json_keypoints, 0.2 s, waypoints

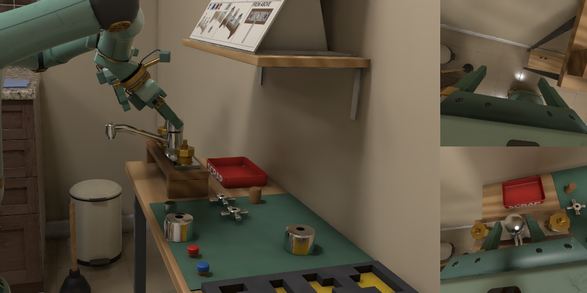R 548 -47 140, 67 5 -74, 8 -100 1, 51. L 473 309 120, 34 -1 -94, 0 -100 0, 110. Base. Camera 298 -1183 385, 30 92 -25, 95 -30 4
{"right": {"points": [467.9, -53.1, 228.8, 544.9, -11.3, 139.3, 550.9, -82.5, 139.8]}, "left": {"points": [432.1, 309.4, 232.3, 472.9, 243.7, 119.8, 473.5, 373.7, 119.2]}, "base": [0.0, 0.0, 0.000]}

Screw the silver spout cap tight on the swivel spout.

{"right": {"points": [480.8, -93.0, 226.3, 528.4, -19.7, 136.7, 567.6, -79.4, 137.2]}, "left": {"points": [432.2, 308.8, 232.4, 473.0, 243.4, 119.8, 473.6, 373.4, 119.5]}, "base": [-0.1, 0.0, 0.000]}
